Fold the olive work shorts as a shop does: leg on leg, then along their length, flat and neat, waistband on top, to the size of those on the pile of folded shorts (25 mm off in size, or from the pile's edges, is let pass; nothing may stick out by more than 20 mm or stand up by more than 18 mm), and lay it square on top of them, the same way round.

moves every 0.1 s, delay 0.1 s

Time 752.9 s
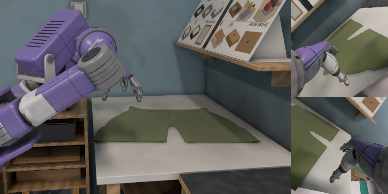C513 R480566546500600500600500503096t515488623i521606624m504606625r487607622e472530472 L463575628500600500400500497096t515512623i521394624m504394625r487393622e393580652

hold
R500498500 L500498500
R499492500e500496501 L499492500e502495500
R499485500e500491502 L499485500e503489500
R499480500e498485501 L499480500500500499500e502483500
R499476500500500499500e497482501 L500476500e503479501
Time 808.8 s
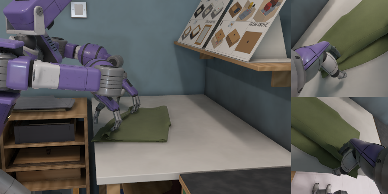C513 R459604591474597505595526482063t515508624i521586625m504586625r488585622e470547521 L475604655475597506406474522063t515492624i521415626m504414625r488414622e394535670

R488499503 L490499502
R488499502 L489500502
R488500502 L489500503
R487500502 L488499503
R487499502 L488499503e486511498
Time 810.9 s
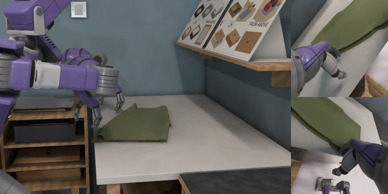C513 R440602594474597505595526483063t515508624i521586625m504586625r488586622e466548532 L457602659475597506406474522063t515492624i521415626m504414625r488414622e373550668

R507494489500498500500 L510490509500497500500
R508494487500497500500 L512489510500497500500
R510495486500497500500 L514490511500496500500
R511495484500496500500 L516490512500495500500
R512495483500496500500 L518492512500495500500
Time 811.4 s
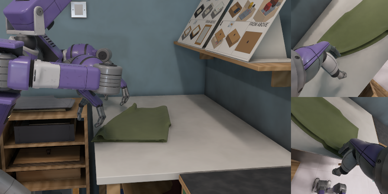C513 R444599587474597504596526488063t515508624i521586625m504586625r488586622e469546525 L463596665475597504405474516063t515492624i521415626m504414625r488414622e378546669

R513497483500496500500e507500478 L519495512500496500500
R515499482499496500500e507499476 L523497512500495500500
R517501480499496500500e508489473 L527500512500494500500
R520501479500495500500e507483472 L531502513501494500500
R520502480500495500500e506488470 L531503512501494499500
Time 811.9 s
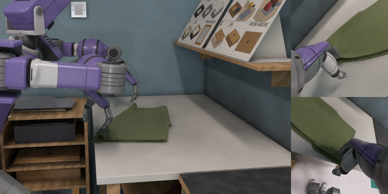C513 R452598577474597501597526495063t515508624i521586625m504586625r488586622e474543512 L476594671474596501404474507063t515492624i521415626m504414625r488414622e390536671

R517503483500495500500 L526503509500493499500
R512503488500496500500 L519505506500494500500
R506504493 L509507504
R502506496500499500500 L502509502501499499500
R499507498 L500512500500499499500
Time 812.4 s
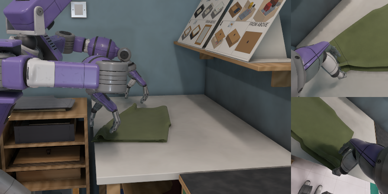C513 R459600570474597500597526502063t515508624i521586625m504586625r488586622e475540500 L486597675473596499404473498063t515492624i521415626m504414625r488414622e404528669

R499508499 L500514500
R499508500 L500514500
R499507500 L499511500
R497504500 L497507500
R495501500 L495503500
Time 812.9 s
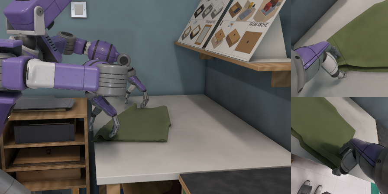C513 R458604570474597500597526503063t515508624i521586625m504586625r488586622e475543500 L486604675474597499403474498063t515492624i521415626m504414625r488414622e405529669

R493500500 L494500500
R492500500 L492500499
R491500500 L491500499
R490500499 L490500500
R490500499 L490500500
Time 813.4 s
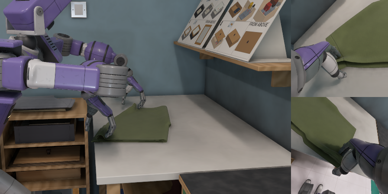C513 R454604570474597500597526503063t515508624i521586625m504586625r488586622e475543501 L482604675474597499403474498063t515492624i521415626m504414625r488414622e401531670

R489500500 L490500500
R489500500 L490500500
R489500500 L489500500
R490500499 L490500499
R490501499 L490500499
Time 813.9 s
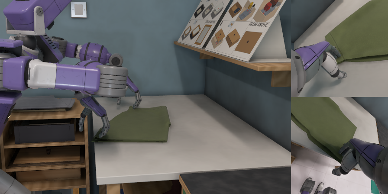C513 R448604569474597500597526503063t515508624i521586625m504586625r488586622e475544504 L477604675474597499403474497063t515492624i521415626m504414625r488414622e394534670

R491501500 L491501500m500501500
R492501501 L492501500
R493501500 L493500500
R494501499 L494500500
hold
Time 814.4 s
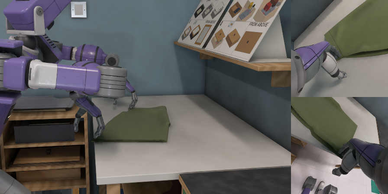C513 R444604569474597500597526503063t515508624i521586625m504586625r488586622e474545507 L472604674474597499403474498062t515492624i521415626m504414625r488414622e389538671

R499500500
hold
hold
R500495501500499500500e501494500 L499496500500501500500
R500490501e501486502 L499491499500502500500
R500488500500498499500e501481502 L500488499500503499500
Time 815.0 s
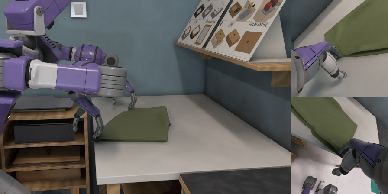C513 R443604569474597500597526503063t515508624i521586625m504586625r488586622e474545507 L471604674474597499403474498062t515492624i521415626m504415625r488414622e388539671

R500487500500497499500e501481501 L500488499500504499500
R501487500 L500488499500504499500
R501487500500498499500 L500487499500505499500
R501489500500496499500 L500488499500507499500
R501490500500494499500 L500488498499510500500
